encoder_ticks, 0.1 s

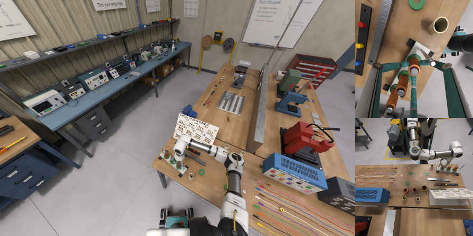R joints 73 30 -83 96 -106 90 105, 476 -30 97, 0 0 -100, -77 64 0, 31, tips 0 -20 198, 20 10 199, -20 11 200. Torso joints 491. Base. Camera 58 -8 1137, 68 -1 -73, -2 -100 0
2874,2385,1104,3140,846,3071,3244,31,0,-20,198,20,10,199,-20,11,200,491,0,0,2048

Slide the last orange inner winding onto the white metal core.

2874,2385,1104,3141,846,3071,3244,35,0,-24,198,22,12,199,-22,12,199,491,0,0,2048
